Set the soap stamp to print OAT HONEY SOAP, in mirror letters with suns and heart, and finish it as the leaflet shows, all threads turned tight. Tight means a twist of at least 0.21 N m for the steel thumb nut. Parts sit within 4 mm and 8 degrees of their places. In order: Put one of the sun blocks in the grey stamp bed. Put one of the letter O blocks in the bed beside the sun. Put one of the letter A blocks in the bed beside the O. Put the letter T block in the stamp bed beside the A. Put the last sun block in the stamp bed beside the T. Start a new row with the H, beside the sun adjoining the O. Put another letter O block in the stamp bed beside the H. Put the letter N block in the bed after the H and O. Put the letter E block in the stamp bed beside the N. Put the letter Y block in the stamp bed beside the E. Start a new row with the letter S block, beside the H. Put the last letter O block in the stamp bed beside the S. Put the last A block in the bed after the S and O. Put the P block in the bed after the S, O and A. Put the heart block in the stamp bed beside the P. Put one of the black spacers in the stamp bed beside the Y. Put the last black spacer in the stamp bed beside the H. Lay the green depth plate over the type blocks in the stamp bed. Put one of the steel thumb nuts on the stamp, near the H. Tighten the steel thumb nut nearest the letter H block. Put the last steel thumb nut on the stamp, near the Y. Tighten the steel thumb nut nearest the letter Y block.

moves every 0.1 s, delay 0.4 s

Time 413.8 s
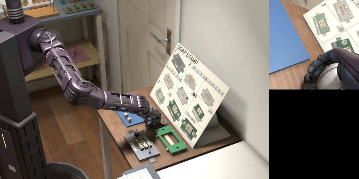C535 R515784588500600500559500581021t512522605i520555605m505555605r492534556l482533550e446711550

Rt501512496i499496498m500496497r500500497l501500498
Rt501514496i499494498m500494497
hold
Rr500500498l500500498
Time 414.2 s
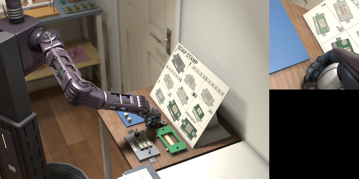C535 R515784588500600500559500581016t512523605i520552606m505552606r492534556l482533550e446711550

R499498501r500500498
R499489501r500500498l500500498
R499477499500502500500
R499465489499506500500r500500498l500501498
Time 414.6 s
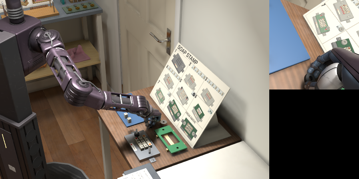C535 R515784588500600500559500581014t513525604i520552605m505552605r492534553l482533548e446711550

R499461476500511501500
R498469459500516500500
R498480446500519500500r500501498l500501498
R498491439500521500500
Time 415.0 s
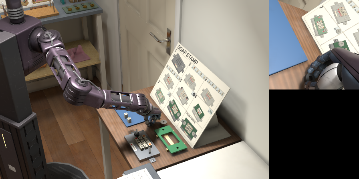C535 R515780588501600500560500580014t512525604i521552605m505552605r492534551l482534546e445708549

R498497438500521500500
R498500440500519500500
R498501445499516500500i498493498r499501499
R498507460499511500500
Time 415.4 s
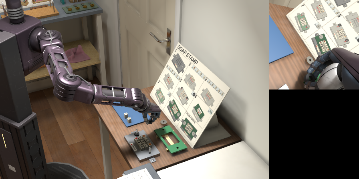C535 R514768573500600500574500567014t512525604i521552605m505552605r492534549l482535544e437701544

R499512476499506500500
R499510490
R500504498
hold
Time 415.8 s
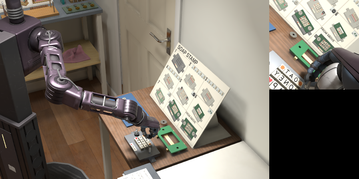C535 R512767548500600500589500545014t512525604i520552605m505552605r492535547l482535543e430703542

hold
R500500501
R500502501501500500500
R500503501
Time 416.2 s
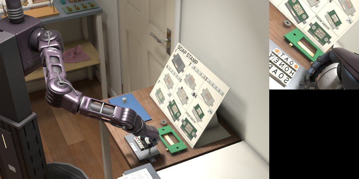C535 R512771541500600500591500541014t512525604i520552605m505552605r491536547l482535543e430706543

R500502501
R500502501
hold
R499501502
R499501502
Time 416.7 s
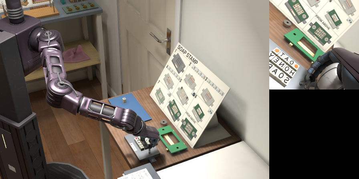C535 R512772541500600501591500541014t512525604i520552605m505552605r491536547l482535543e430707543

R499502501
R500502501
R500502502
R500503502
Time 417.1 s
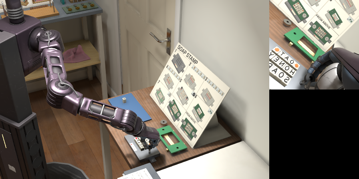C535 R512773541500600501591500541014t512525604i520552605m505552605r491536547l482535543e430708543

R499505502
R499506501
R500505501
R500505501
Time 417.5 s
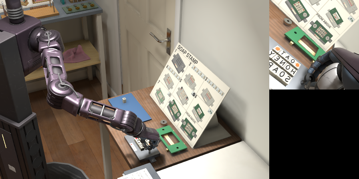C535 R512774541500600501591500541014t512525604i520552605m505552605r491536547l482535543e431708543

R500506502
R499506502
R499505502
R499505501
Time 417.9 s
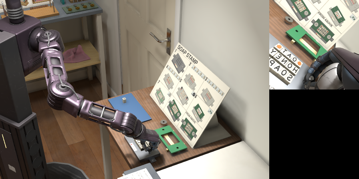C535 R512776541500600501591500541014t512525604i520552605m505552605r491536547l482535543e431710544

R500506501
hold
hold
hold
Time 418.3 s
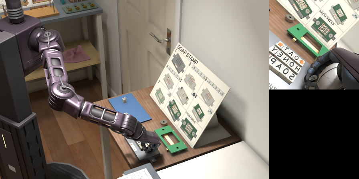C535 R512778541500600501591500541014t512525604i520552605m505552605r491536547l482535543e431712544

Rt501508498i500496499m500497499
Rt500502500i500499500m500499500
Rt500498500i500502500m500502500
Rt500496500i499504500m500504500
Rt500494500i500507500m500507500r500500501l500500501
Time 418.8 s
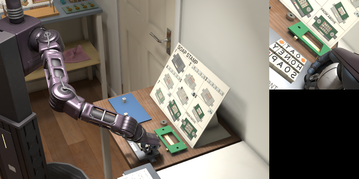C535 R512780541500600501591500541014t512525605i520552605m505552605r491536547l482535543e432713545

Rt500482500i500519500m500519500r500500503l500499503
Rt500473500i500528500m500528500r500499503
Rt501474499i500526499m500527500r500499505l501498504
Rl500499502
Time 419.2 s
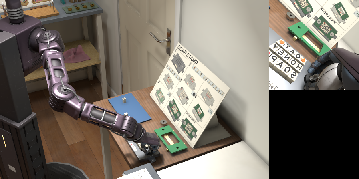C535 R512780541500600501591500541019t512523605i520554606m505554605r491536547l482535543e432713545

Ri500506498r500500503
Ri500502499l500500501
Rt500499500i500501500r500500502
Rl501500501
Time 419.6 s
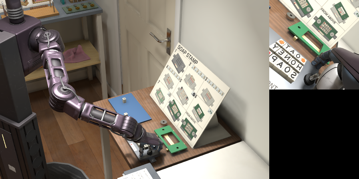C535 R512780541500600501591500541071t512497605i520582606m505581606r491535551l482534546e432713545

Rl501500501
R499496501l500500501
R499486502r500499501l500500501
R502476504l500500501
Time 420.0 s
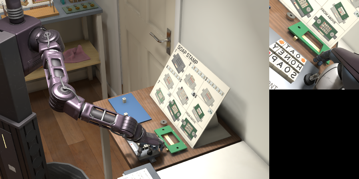C535 R512780541500600501591500541080t513491604i520588604m505588606r491534554l481533548e432713545

R510469512
R521469522e518476502
R533480535
R541495542
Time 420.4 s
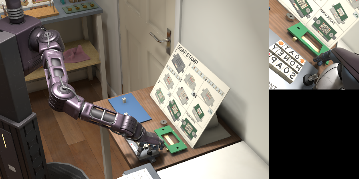C535 R512778541500600501591500541080t513491604i520588605m505588606r491534555l482533549e431711544

R541509542
R535517536499500499500
R521522523
R508521511
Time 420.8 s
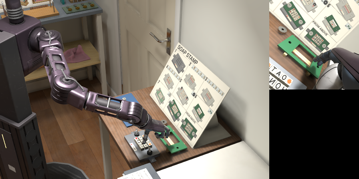C535 R520767548500600501591500541080t513491604i520588605m505588606r491533556l482533549e437703545

R501513503
R499505502
R499500501
hold
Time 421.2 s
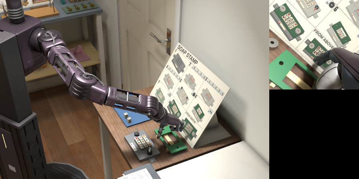C535 R534773562500600500591500541080t513491604i520588605m505588606r491533556l482533549e451705552

hold
hold
hold
R498500501
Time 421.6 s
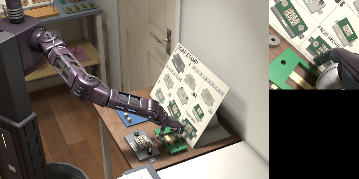C535 R535777562500600500591500541080t513491604i520588605m505588606r491533556l482533549e453708553

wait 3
R500506501
R501513501
R501513501
R500508501
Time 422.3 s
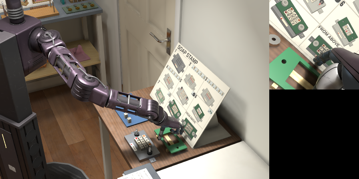C535 R534777562500600500591500541080t513491604i520588605m505588606r491533556l482533549e452708552

R499503501
hold
hold
Rt500507501i500495501m500496500
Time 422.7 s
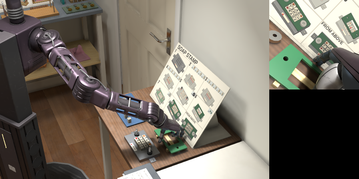C535 R535781562500600500591500541080t513491604i520588605m505588606r491533556l482533549e453711554

hold
Rt500506500i500496500m500496500
Rt500504500i500497500m500496500
Rt500499500i500501500m500496500
R499499502m500496500
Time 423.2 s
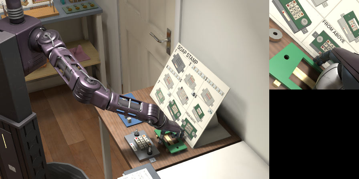C535 R535782562500600500591500541080t513492604i520586605m505587606r491533556l482533549e453711554

Rt500503500i500499500m500501500
Rt500513501i500495501m500498500r500500499
Rt500521501i499491501m500493500r500500497l501500498
Rt500523500i499488501m500488500
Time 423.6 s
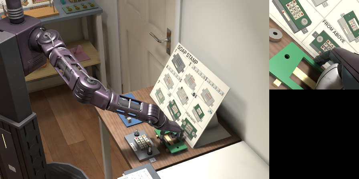C535 R535782562500600500591500541072t513497604i520583606m505582605r491533556l482533549e453711554

hold
Rr500500498l500500498
R499494501r500500498
R499484501r500500498l500500498
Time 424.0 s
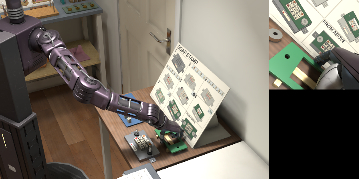C535 R535782562500600500591500541070t513500605i520583606m505583605r491533555l482533549e453711554

R493474500
R483465498t501522499r500500498l501501498
R468467494
R454477490
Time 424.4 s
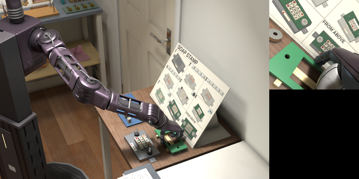C535 R535782562500600500591500541068t513500605i520581606m505582606r492533552l482533546e453711554

R446489488r500501498l500500499e453482479
R446498488e455486483
R457506491e466495489
R473514496
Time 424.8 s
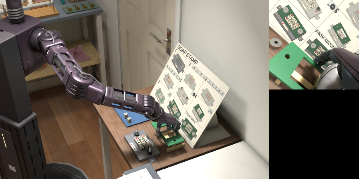C535 R529770561501600500591500541068t513500605i520581606m505582606r492533550l482534544e446702548

R486515499
R495509501
hold
hold
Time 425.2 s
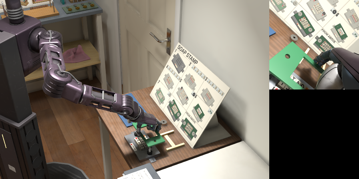C535 R509768556501600499591499541068t513500605i520581606m505582606r492534548l482534544e429695542

hold
R499500501
R499502501499500499500t502521500r500501499l500501499
R498503501
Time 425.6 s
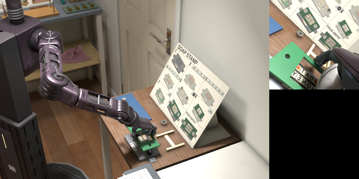C535 R506772556501600500591499541068t513500605i520581606m505582606r492534548l482534544e426697541

R498503501499501499500
R499502501
R500502502
R500502502r500501500
hold
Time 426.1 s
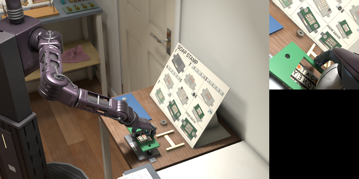C535 R505773555501600499591499541068t513500605i520581606m505581606r492535547l482535543e426697541

R500502501
R499504501
R499506502
R499506502
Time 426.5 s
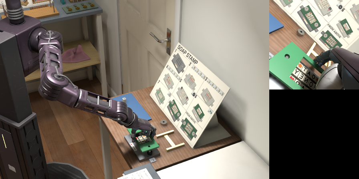C535 R505774555502600499592499540068t513500605i520581606m505581606r492535547l482535543e426698541

R500505501
R500505501
R500505502
R499505502
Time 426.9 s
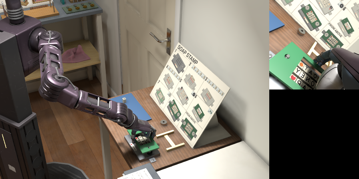C535 R505776555502600499592499540068t513500605i520581606m505581606r492536547l482535543e427699541

R499504502
hold
hold
R500499501
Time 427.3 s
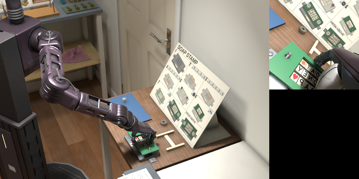C535 R505778555502600499592499540068t513500605i520581606m505581606r492536547l482535543e427701542

hold
hold
Rt500522499
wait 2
Rt500511501i500494501m500495500
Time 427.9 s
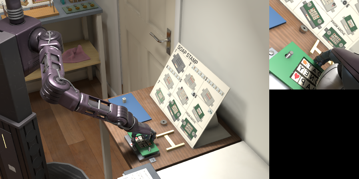C535 R505779555502600499592499540068t513500605i520581606m505581606r492536547l482535543e427701542

Rt501500500i500499500m500499500
Rt500498500i500502500m500502500
Rt500497500i500504500m500504500
hold
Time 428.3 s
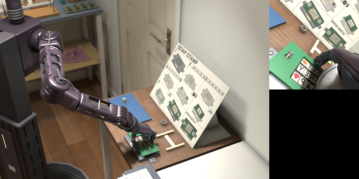C535 R505779555502600499592499540068t513500604i520581606m505581606r492536547l482535543e427701542

Rt500497500i500501500
Rm500500499r500498502l500499501
Rt500498500r500498505l500498505
R501500502r500499504l500499504
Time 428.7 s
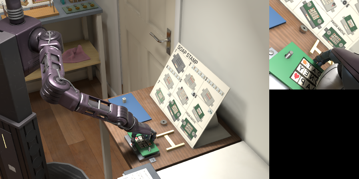C535 R506779555502600499592499540074t513497604i520584605m505584606r492536547l482535543e427701542

R503500502r500500503l501498503
R503500502r500500502l501499502
R502499501l501499502
R498499501r500500502
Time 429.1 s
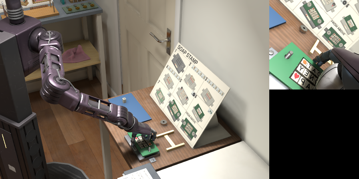C535 R506779555502600499592499540078t513494604i520585606m505585605r492534550l482533545e427701542

R493499501l500500501
R491499501r500500502l500500501
hold
R499500502m500500501
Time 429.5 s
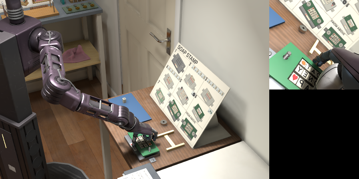C535 R507779555502600499592499540079t513493604i520585606m505585605r492534553l482532548e428702542

R502500502l500501501
R503500502
hold
hold
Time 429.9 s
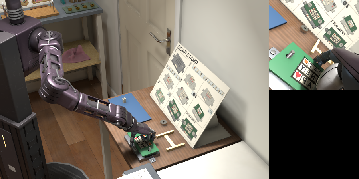C535 R504779555502600499592499540080t513493604i520586605m505586605r492534555l482532549e426701541

R500499501
hold
Rt500498499i500503499m500503499
hold
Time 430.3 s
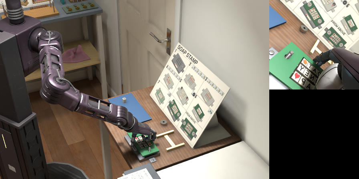C535 R505779555502600499592499540079t513493604i520585605m505585606r492534555l482533550e427701542

Rm500502500
hold
Rt500499500
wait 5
R499498502
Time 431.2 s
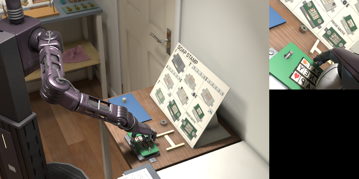C535 R505779555502600499592499540080t513491603i520588604m505588605r492534555l482533550e427701542

R499493502
R500486502
R500482502500500501500
R500483501
R500489501501500501500
R500495502501500501500
hold
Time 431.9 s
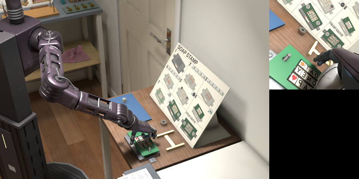C535 R505776555502600499592499540080t513491603i520588604m505588605r492534555l482533550e427700541

hold
hold
hold
R501492505499497499500t500516501i500485501m500489500
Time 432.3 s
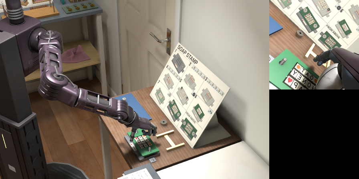C535 R505772555500600500592500540080t513491603i520588604m505588605r492534555l482533550e426697541

R504485510499493498500
R511485520499486495500i500487500m500489499
R517491530500480493500t500510500i500490500m500488500
R521497537499472491500t500506500i500495500m500488500
R522499539497467490500t500506500i500495500m500495500
R522500539495465488500t500501500i500499500m500499500
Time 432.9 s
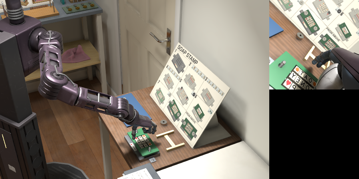C535 R506770557501600499590499544063t513502605i520576606m505580606r492534555l482533550e426696541

R521500538494465488500t500506500i500497500m500499500l500500499
R521502538492465488500t500502500m500497500l500499500
R521506538491466489500t500507499i500495499m500496499l500500499
R518514534491470490500t500499500i500499500m500498500l500500501
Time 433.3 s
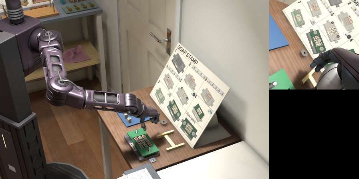C535 R515768569513599500569491572044t513511605i520568605m505567605r492534555l482533550e432706543

R515521528492476491500
R509524518494484494500
R504522509496491496500
R500515503l500500499
